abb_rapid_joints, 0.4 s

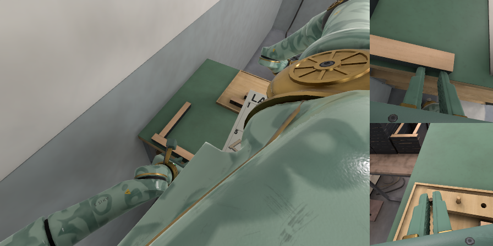R joints 62 89 -117 67 -134 92 117, 43 -765 94, -74 -36 -58, -44 90 1, 6. L joints 57 -11 -112 82 43 -43 -133, 244 -250 19, 7 -66 -75, -99 -11 1, 20. Torso joints 427. Base. Head -52 54. Camera 84 -58 604, 36 -45 -81, -78 -62 0
T_ROB_R: MoveAbsJ [62.0,89.2,-116.8,66.7,-134.3,91.7,117.5], vmax, fine, tool0;
T_ROB_R: g_MoveTo 6.3;
T_ROB_L: MoveAbsJ [57.5,-11.1,-112.2,82.1,43.4,-42.9,-133.3], vmax, fine, tool0;
T_ROB_L: g_MoveTo 20.1;
Set_torso [426.9];
Set_base [0.0,0.0,0.0];
Set_head [-51.5,54.4];

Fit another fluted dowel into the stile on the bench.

T_ROB_R: MoveAbsJ [68.4,98.3,-106.2,88.4,-142.0,92.9,114.2], vmax, fine, tool0;
T_ROB_R: g_MoveTo 0.0;
T_ROB_L: MoveAbsJ [57.5,-11.1,-112.2,82.2,43.4,-42.9,-133.3], vmax, fine, tool0;
Set_base [0.1,0.0,0.0];
